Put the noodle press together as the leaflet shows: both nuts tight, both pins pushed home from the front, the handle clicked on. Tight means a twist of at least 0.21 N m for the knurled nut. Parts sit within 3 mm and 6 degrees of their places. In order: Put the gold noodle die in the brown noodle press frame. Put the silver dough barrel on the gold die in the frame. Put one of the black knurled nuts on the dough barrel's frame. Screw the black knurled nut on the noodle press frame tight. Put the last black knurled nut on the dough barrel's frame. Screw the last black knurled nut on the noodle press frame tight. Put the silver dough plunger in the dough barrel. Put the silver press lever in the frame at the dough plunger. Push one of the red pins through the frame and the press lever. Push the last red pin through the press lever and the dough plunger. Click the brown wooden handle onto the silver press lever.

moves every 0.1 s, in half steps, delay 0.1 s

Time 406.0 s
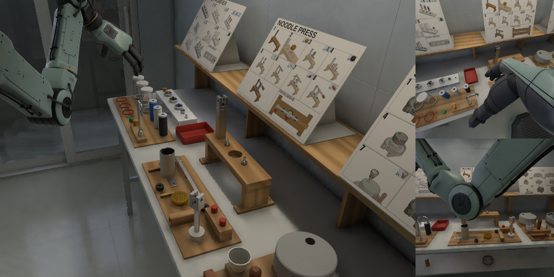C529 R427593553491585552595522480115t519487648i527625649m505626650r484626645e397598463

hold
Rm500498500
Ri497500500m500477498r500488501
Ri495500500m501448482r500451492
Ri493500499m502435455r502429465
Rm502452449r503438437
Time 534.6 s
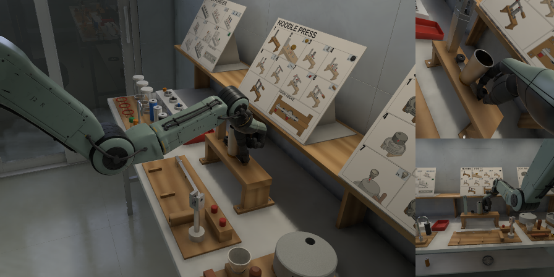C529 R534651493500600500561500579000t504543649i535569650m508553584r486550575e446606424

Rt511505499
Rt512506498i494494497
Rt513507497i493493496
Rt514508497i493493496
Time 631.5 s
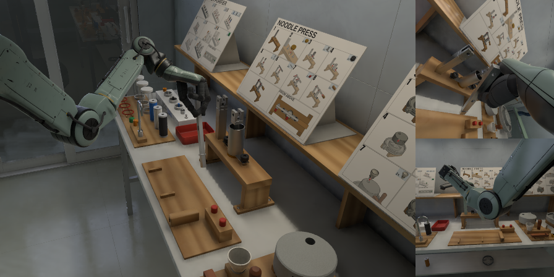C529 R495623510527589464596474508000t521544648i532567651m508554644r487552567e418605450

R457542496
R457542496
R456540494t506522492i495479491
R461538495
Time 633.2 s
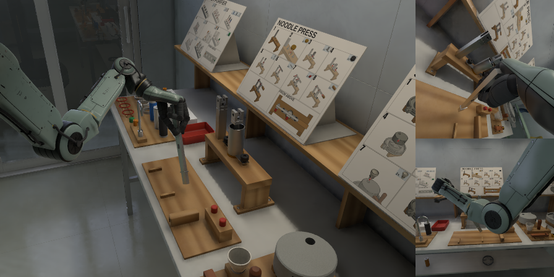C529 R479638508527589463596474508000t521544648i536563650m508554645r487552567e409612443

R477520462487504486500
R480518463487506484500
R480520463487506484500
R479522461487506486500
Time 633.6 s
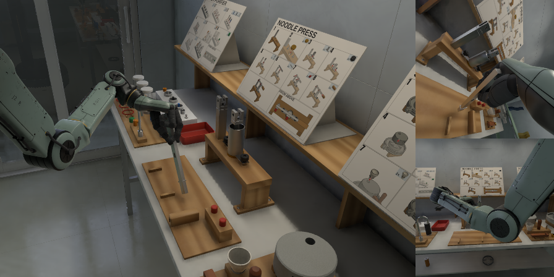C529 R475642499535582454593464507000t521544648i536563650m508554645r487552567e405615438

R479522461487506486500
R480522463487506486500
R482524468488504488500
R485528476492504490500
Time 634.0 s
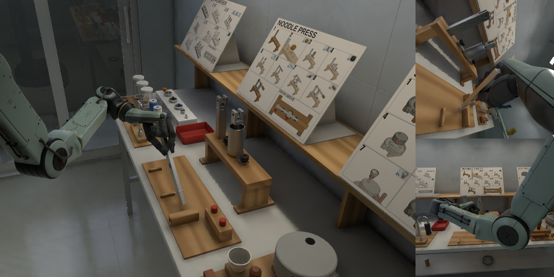C529 R471647491542573446589454507000t521544649i536563650m508554645r487552567e401618432

R490528491496502495500
R493526505
R492526516
R490526522
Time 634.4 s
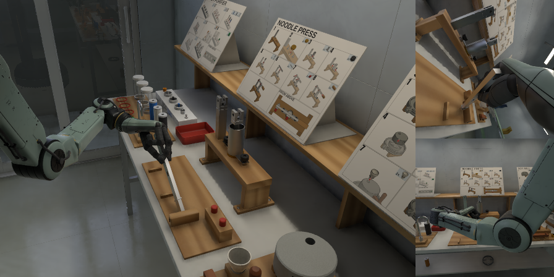C529 R469653489544570443587451507000t521544649i536563650m508554645r487552567e400619431

R488526523t510523491
R487528521500500500500
R489530520
R492532516
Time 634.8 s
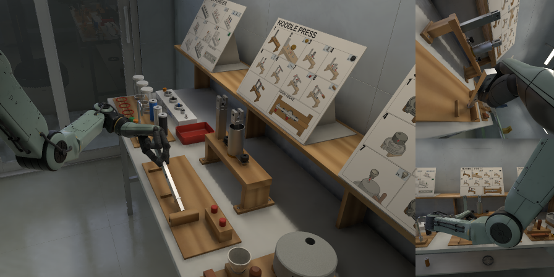C529 R466660494544569443587451507000t521544648i536563650m508554645r487552567e400616437

R492532516
R491532515
R493532514
R494534511
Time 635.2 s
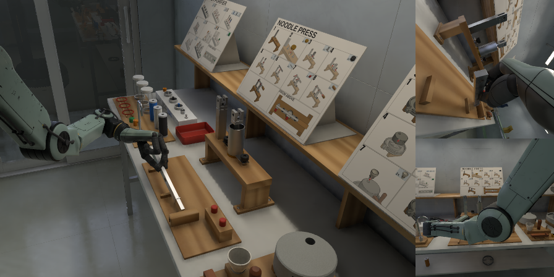C529 R464667497544569442587451507000t521545648i537564650m508554645r487552567e400613443

R494530511
R495526509
R498524505
R498522505
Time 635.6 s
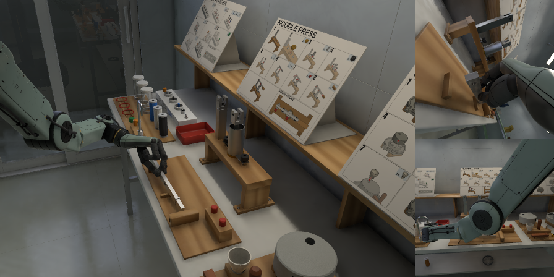C529 R463674500544569443587451507000t521545648i537564650m508554645r487552567e400609450

R499518503
R500514500
hold
hold
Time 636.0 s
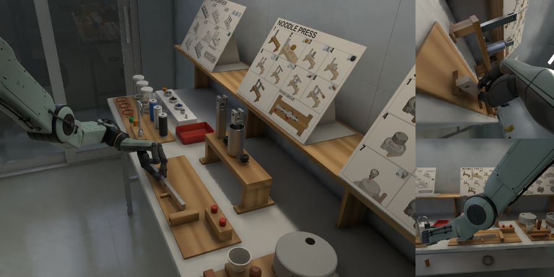C529 R463677500544569443587451507000t521545648i537564650m508554645r487552567e401606454

R500500500t508517494i491484493
R500498500t503506498i496495498
Rt500499500i501500500m500501500
Ri501500500
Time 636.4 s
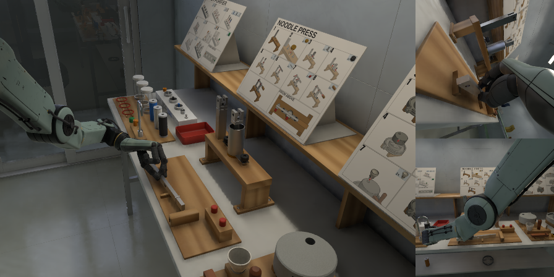C529 R463677500544569443587451507000t521544648i536565651m508554645r487552567e401606453

Rt500499500m500502500
Ri500500499
Rt500497499i500503499m501504500
Rt500493500i499509499m501511502r500498503
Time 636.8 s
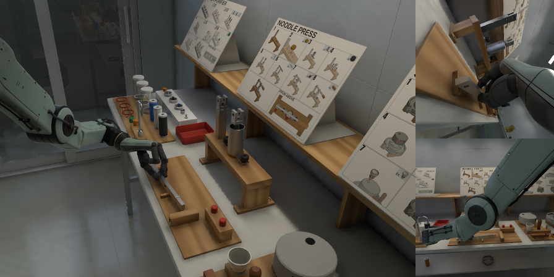C529 R463677500544570443587451507000t520542649i537566651m508556644r487552567e401606453

Rt500489500i498515499m501517504r500497507
Rt499489501i497512500m500519505r500497509
Rt499490500i496509500m500517503r500498508
Rt500495500i496504500r500500506
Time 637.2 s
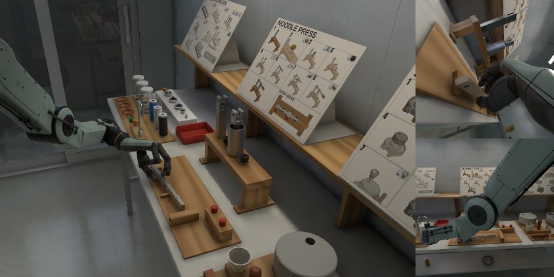C529 R463677500544570443587451507027t520531649i535580650m509574649r487549575e401606453

Rt500499500i497502500
R500498500r500500502
R500484500t500502500
R500466500501500502500
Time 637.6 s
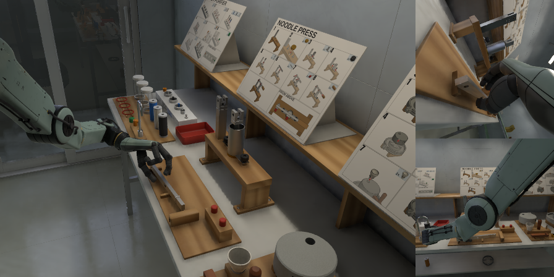C529 R463676500544570443587451507035t520529649i531583650m509582649r487548579e401606453

R501462497504498505500m499501501
R502476495510492509500
R503492492515488511500
R504498494519486514500
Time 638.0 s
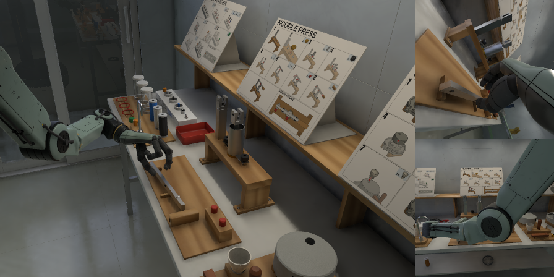C529 R463670500542575449589456508034t520530649i531583650m508583650r487548580e400613443

R504496494520484517500
R503496492521484519500t500503500i500497500m500497500
R505496491523484519500t500504499i499498500m500497499
R505496491526482520500t499500500i500499500m500498499
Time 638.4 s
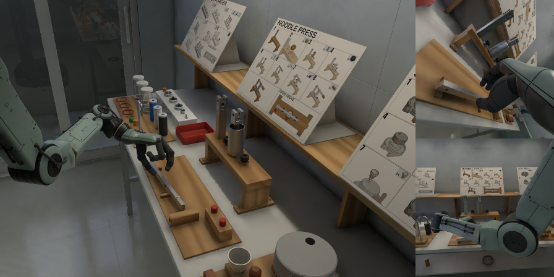C529 R464670499535587466594467513031t520531648i531581650m508582650r487548580e399620428

R505498491524482520500t500501500i500499500m500498500
R505498491524482520500t501509498i500495499m500495499r500500498
R508498492526482520500t500501500i500499500m500499500r500501500
R507500491526484520500t500505499i499497499m500498499r500500499
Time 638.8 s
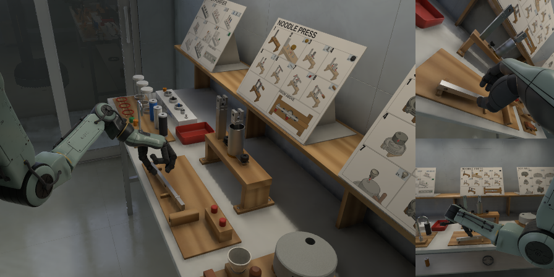C529 R464670498524596488596479521023t520536647i531578649m508578649r487548579e399624414

R507500491524484520500t499495502i500502501m500503501r500500501
R508500492523482519500
R506500493526482520500
R505502491524482520500t500499500
